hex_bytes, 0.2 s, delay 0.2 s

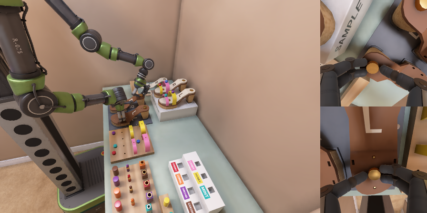R -217 700 704, 1 100 -1, 35 -1 -94, 24, tips 0 -21 128, 12 20 129, -12 20 130. L -106 645 873, 0 100 1, -69 1 -72, 24, tips 0 20 127, 12 -21 130, -12 -20 129. Base. Camera 1539, 3 64 77, 100 -5 0

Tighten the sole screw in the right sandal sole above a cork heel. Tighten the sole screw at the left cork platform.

7FB8068018037EF2F2C7C8007F280D8008008008008008008027FA8037FF8062E3C9F800800800800800800800800800800800800
